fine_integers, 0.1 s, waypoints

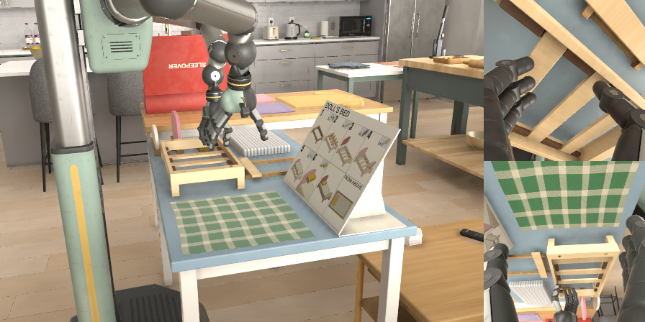R 315 -301 227, 1 26 -97, -100 1 0, 126, tips 0 -75 145, 23 74 147, 0 74 147, -23 74 147. L 352 115 109, 1 -3 -100, 54 -84 3, 65, tips 0 42 145, 23 -41 147, 0 -41 146, -23 -40 146. Base. Camera 15 -1417 534, 26 92 -31, 96 -28 -3
31462,-30081,22736,-20640,20940,2684,12610,0,-7531,14509,2303,7364,14673,0,7364,14674,-2303,7364,14673,35211,11458,10914,29808,8818,45,6537,0,4223,14464,2303,-4098,14684,0,-4084,14638,-2303,-4047,14637,0,0,0

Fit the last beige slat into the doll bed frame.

31456,-30031,22747,-20643,20943,2677,12610,0,-7528,14510,2303,7360,14675,0,7360,14675,-2303,7360,14675,38784,9609,10889,28257,13157,27,6575,0,4263,14464,2303,-4136,14686,0,-4122,14640,-2303,-4069,14640,30,44,-3
